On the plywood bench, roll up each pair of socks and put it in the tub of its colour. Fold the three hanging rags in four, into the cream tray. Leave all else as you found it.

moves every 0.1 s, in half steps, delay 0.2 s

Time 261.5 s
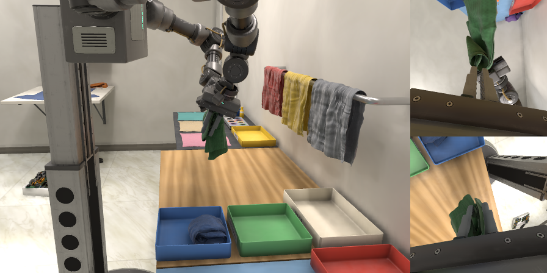C516 R501574504463591518407463499014e517473442 L506561532495518402590458487008e509508649

hold
hold
R508500485498498500500
R515502469496496498500
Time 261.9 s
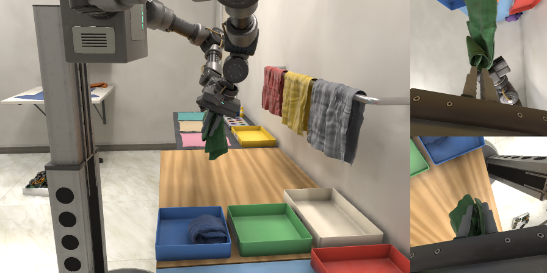C516 R501574504463591518407463499014e517473442 L506561532495518402590458487008e509508649

R527504446494494495500
R535508433494492495500e485506464
R540512423494492497500e484510462
R542518424492490497500e489512471
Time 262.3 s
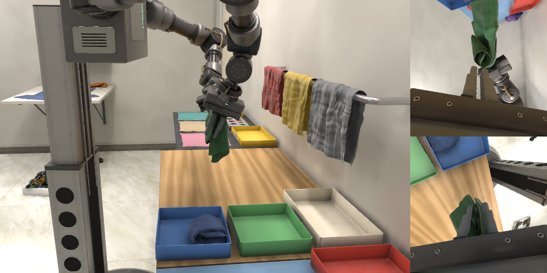C516 R506574496465592514406465496014e516472439 L506561532495518402590458487008e509508649

R543520428492490495500e490514477
R545524430491490493500e494516481
R545528430491490493500e493520485
R545532430492488495500e497526490
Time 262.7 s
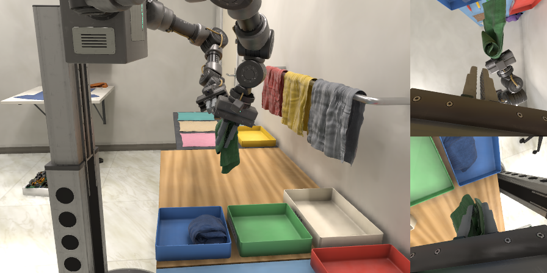C516 R513578483466594509406466492014e514474434 L506561532495518402590458487008e509508649

R545532432492490495500e493526491
R546534436493494493500e498518498
R548538440493496493500e496524500
R547544446495498493500e496536500
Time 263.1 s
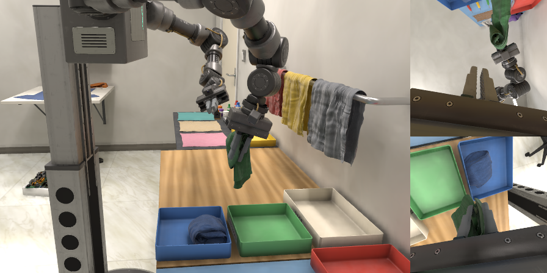C516 R522585468469595501406469488014e512479432 L506561532495518402590458487008e509508649

R543554454495500491500e498546502
R539562466493500491500
R532572481493500491500
R525578494495500491500
